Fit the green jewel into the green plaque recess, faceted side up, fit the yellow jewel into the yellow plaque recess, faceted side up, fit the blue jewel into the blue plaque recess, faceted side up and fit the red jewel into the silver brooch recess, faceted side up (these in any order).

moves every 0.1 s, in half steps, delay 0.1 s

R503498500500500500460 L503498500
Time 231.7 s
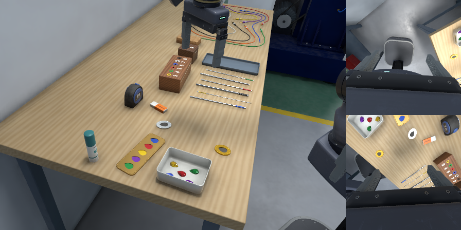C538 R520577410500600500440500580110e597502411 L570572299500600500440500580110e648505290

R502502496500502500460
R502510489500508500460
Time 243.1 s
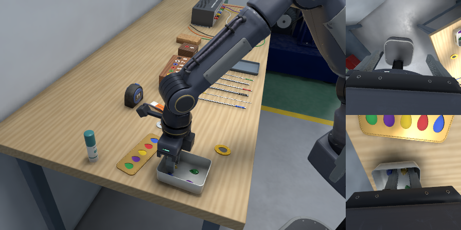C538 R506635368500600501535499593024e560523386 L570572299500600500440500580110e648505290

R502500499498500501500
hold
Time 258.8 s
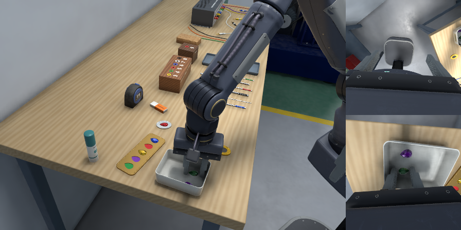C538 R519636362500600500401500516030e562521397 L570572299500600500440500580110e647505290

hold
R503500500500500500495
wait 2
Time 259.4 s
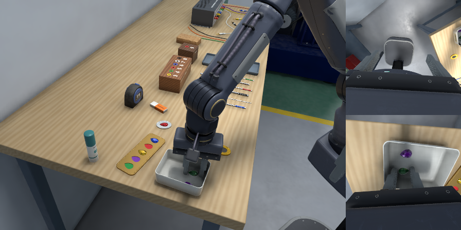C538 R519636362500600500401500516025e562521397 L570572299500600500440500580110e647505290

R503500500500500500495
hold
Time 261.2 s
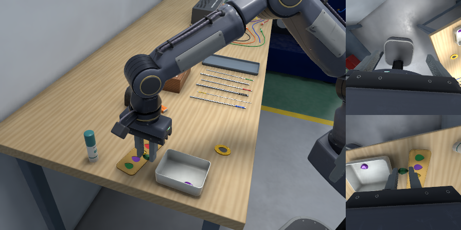C538 R484625366501600500411501545024e550537392 L570572299500600500440500580110e648505290

R469498505501508502500
R490496502
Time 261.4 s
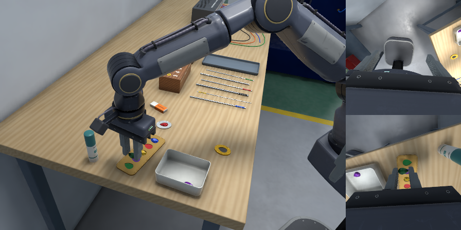C538 R478625366500600500413501550024e548540390 L570572299500600500440500580110e648505290

hold
hold
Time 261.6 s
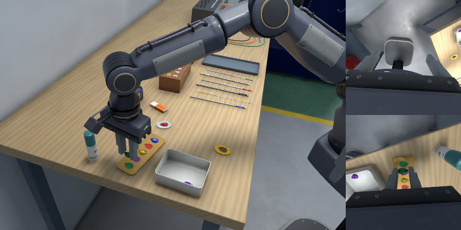C538 R477625367500600500414500550024e548541390 L570572299500600500440500580110e648505290

R500512500500502500500
R500528500500504500500
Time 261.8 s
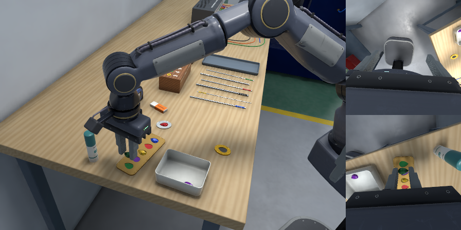C538 R477625366500600500414500550024e547541390 L570572299500600500440500580110e648505290

R503538500
R504536499
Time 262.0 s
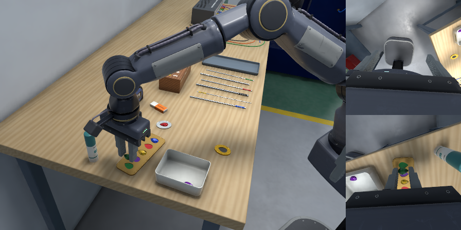C538 R477629366500600500414500552024e546543390 L570572299500600500440500580110e648505290

R503526500
R503516500
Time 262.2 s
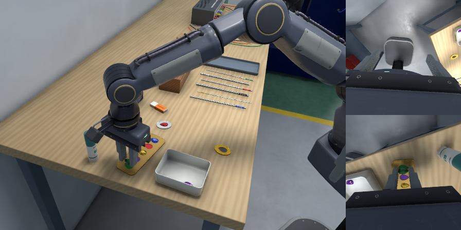C538 R477633366500600500414500552024e546545390 L570572299500600500440500580110e648505290

R503510500
R502504499501500502510
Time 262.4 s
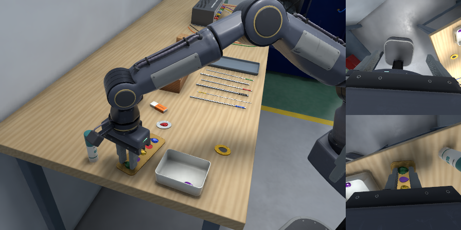C538 R477635367500600500414500552024e545545390 L570572299500600500440500580110e648505290

R502500499501500502503
hold
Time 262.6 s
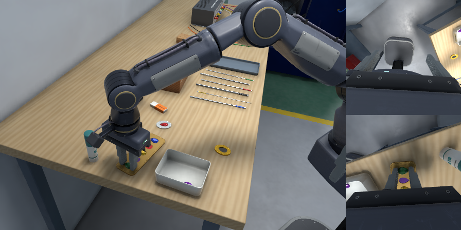C538 R477635367500600500414500552024e545545389 L570572299500600500440500580110e648505290

hold
hold
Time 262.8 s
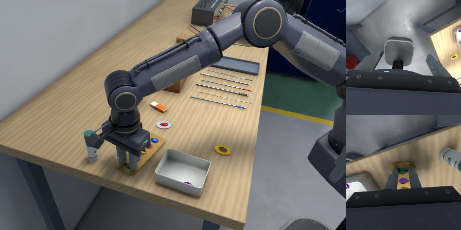C538 R477635367500600500414500552027e545545389 L570572299500600500440500580110e648505290

hold
hold
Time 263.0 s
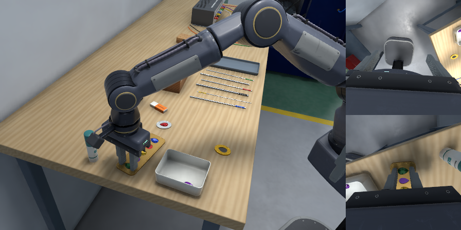C538 R477635367500600500414500552027e545545389 L570572299500600500440500580110e648505290

R503490500
R503478500
R503458498
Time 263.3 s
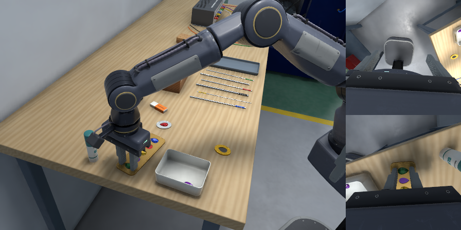C538 R477634367500600500414500552027e546544389 L570572299500600500440500580110e648505290

R503440498498500501533
R507420500
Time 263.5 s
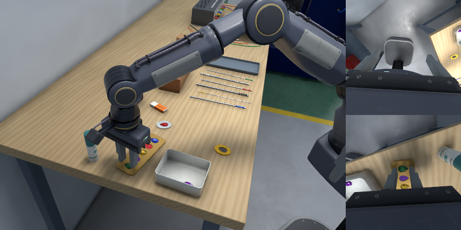C538 R477629366500600500414500552027e547541390 L570572299500600500440500580110e648505290

R511412502
R516406501
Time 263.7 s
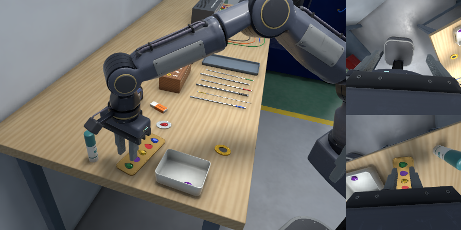C538 R477621367499600500414500552027e550537391 L570572299500600500440500580110e648505290

R518410502
R520426503
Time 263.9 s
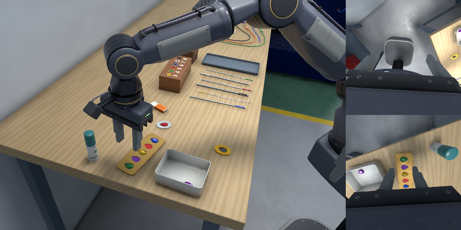C538 R479611367499600500414499552055e553532391 L570572299500600500440500580110e648505290

R518446502
R513464501
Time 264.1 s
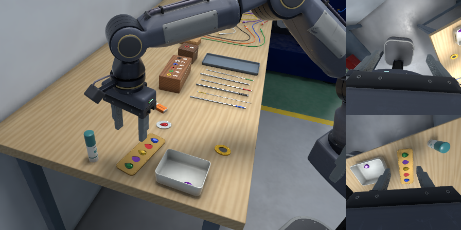C538 R480604367499600500414499552060e555529392 L570572299500600500440500580110e648505290

R510478500
hold
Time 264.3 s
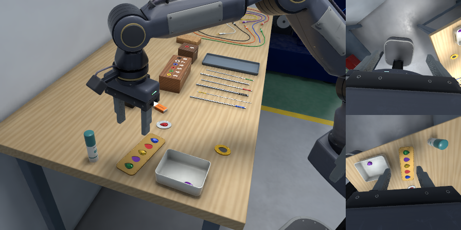C538 R481601367499600500414500552060e556528392 L570572299500600500440500580110e648505290

R504496499
hold
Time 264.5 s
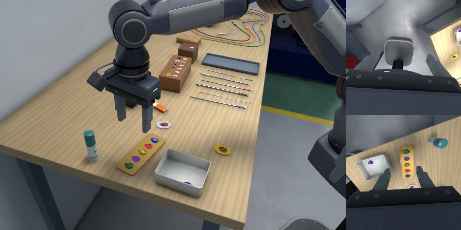C538 R482600367499600500414500552060e556528392 L570572299500600500440500580110e648505290

hold
hold
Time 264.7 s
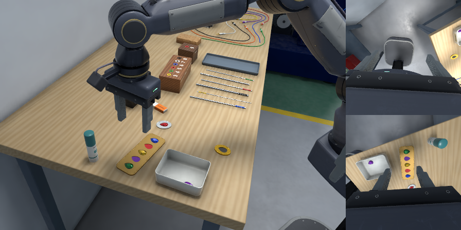C538 R482600367500600500414500552060e556528392 L570572299500600500440500580110e648505290

hold
hold
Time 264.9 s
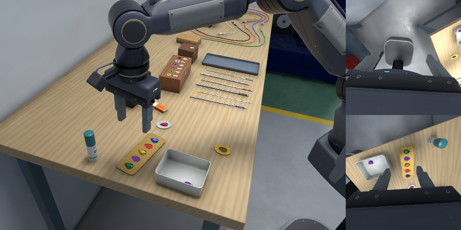C538 R482600367500600500414500552060e556528392 L570572299500600500440500580110e648505290

hold
hold
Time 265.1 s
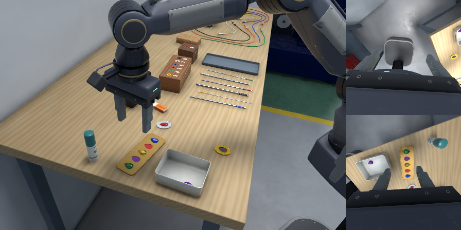C538 R482600367500600500414500552060e556528392 L570572299500600500440500580110e648505290

hold
hold
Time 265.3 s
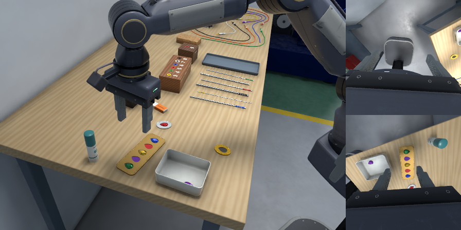C538 R482600367500600500414500552060e556528392 L570572299500600500440500580110e648505290

done
